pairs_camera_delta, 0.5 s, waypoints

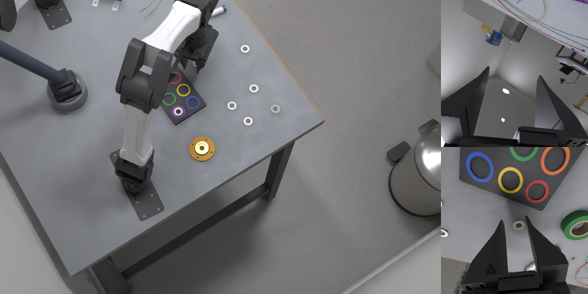R -76 -207 1683, 2 29 96, -93 -35 12, 34. L -299 -567 1742, 96 -8 27, -23 -78 58, 75. Camera 1574, 1 -33 -95

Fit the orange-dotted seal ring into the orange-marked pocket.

R: position x=+11 y=-25 z=+33 rotation rx=-1.7 ry=-0.8 rz=-0.1 | L: position x=+0 y=+0 z=+0
